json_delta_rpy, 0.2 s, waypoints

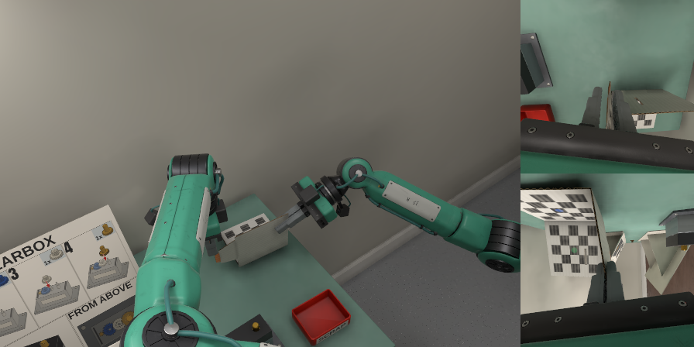R 650 212 907, 11 92 -38, -99 8 -11, 1. L 661 377 946, 1 0 -100, 97 -25 0, 16. Base. Camera 89 537 1681, 65 -34 -68, -52 -85 -8

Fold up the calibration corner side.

{"right": {"position": {"x": 4.1, "y": -0.7, "z": -5.5}, "rotation": {"roll": 0.9, "pitch": 2.7, "yaw": 0.0}, "grip": 0.00}, "left": {"position": {"x": 6.7, "y": -2.2, "z": -17.0}}}
